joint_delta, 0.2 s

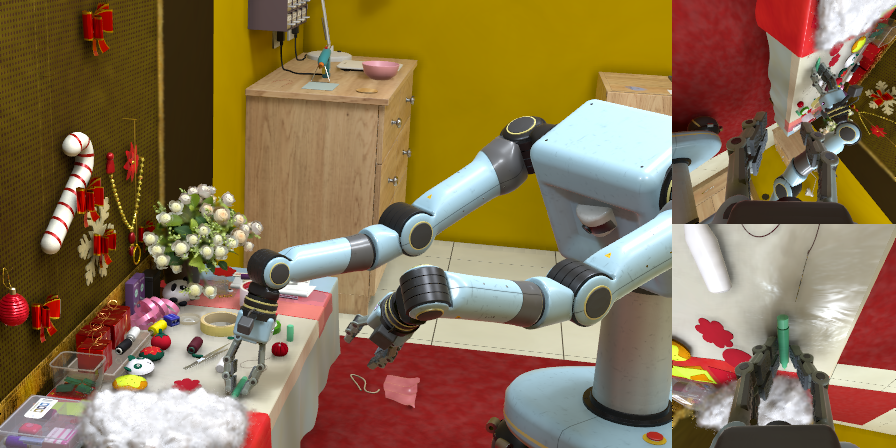R joints 88 1 29 6 -71 131, 843 -238 14, 32 7 -94, -70 69 -19, 14. L joints 92 -5 40 46 -102 49, 755 24 180, -8 -73 -68, 58 -59 56, 44. Torso joints 10. Camera 1718 1274 883, -56 -78 -30, -82 57 4

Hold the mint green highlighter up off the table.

R489501544500467503486 L501500501500499501500
